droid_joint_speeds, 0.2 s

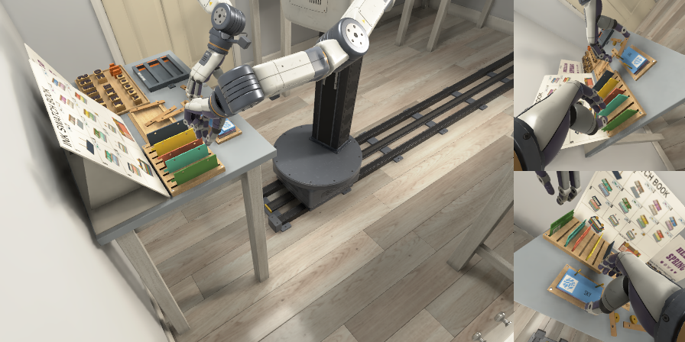R joints 104 13 -113 96 64 -70 104, 582 14 896, -1 7 -100, 98 -20 -2, 74, tips 14 2 125, 21 93 125, 4 88 125, -13 90 121, -27 89 109. L joints 79 17 -45 29 93 -89 -101, 731 169 938, 28 -17 -94, 23 97 -11, 13, tips 15 -33 124, 23 -61 125, 6 -61 125, -10 -40 66, -22 -39 60. Torso joints 622. Base. Camera 1072 717 1467, -46 -51 -72, -69 72 -6

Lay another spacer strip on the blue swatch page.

[0.00, 0.00, 0.00, 0.00, 0.00, 0.00, 0.00, 0.28, 0.000, -0.048, -0.005, -0.017, 0.048, -0.005, 0.010, -0.172, -0.187, 0.010, -0.218, -0.161, 0.030, -0.227, -0.049, -0.01, 0.01, 0.00, 0.02, 0.00, 0.00, 0.01, 0.86, 0.000, 0.000, 0.000, 0.000, 0.000, 0.000, 0.000, 0.000, 0.000, 0.000, 0.000, 0.000, 0.000, 0.000, 0.000, 0.000, 0.000, 0.000, 0.00]
